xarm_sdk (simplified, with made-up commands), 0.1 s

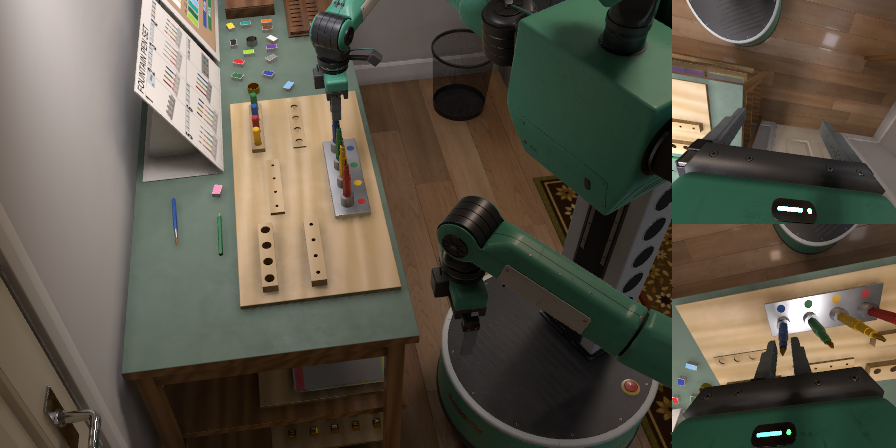R 354 -477 144, 0 1 -100, 41 91 1, 21. L 531 178 244, 0 0 -100, 42 91 0, 110. Base. Camera 1037 690 1230, -34 -59 -73, -85 53 -4
right.set_servo_cartesian([353.6, -477.2, 143.8, 179.6, 0.1, 155.7])
right.set_gripper_position(163)
left.set_servo_cartesian([531.4, 178.4, 244.0, 180.0, 0.0, 155.1])
left.set_gripper_position(850)
base.move(0.0, 0.0, 0.0)

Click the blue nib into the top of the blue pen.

right.set_servo_cartesian([353.9, -477.4, 143.7, 179.6, 0.2, 155.7])
right.set_gripper_position(170)
left.set_servo_cartesian([531.3, 178.3, 243.9, 180.0, 0.0, 155.1])
base.move(0.0, -0.1, 0.0)
